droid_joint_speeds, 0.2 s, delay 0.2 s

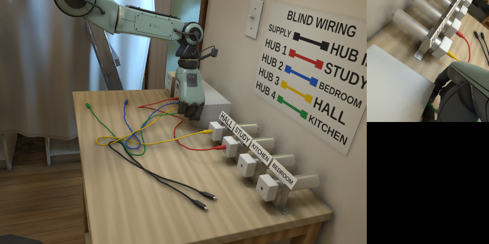R joints -3 35 46 -13 -83 98, 695 13 883, 2 41 -91, -4 -91 -41, 0, tips 20 43 128, 25 69 131, 8 54 76, -14 52 67. Torso joints 827. Base. Camera 313 -866 1315, 35 83 -44, 94 -34 11

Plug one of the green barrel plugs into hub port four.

[0.02, -0.21, 0.50, 0.01, -0.23, -0.05, 0.91, 0.005, -0.029, 0.008, -0.007, 0.031, 0.000, 0.000, -0.008, 0.030, 0.000, -0.013, 0.025, -0.001, 0.000, 0.000, 0.00]
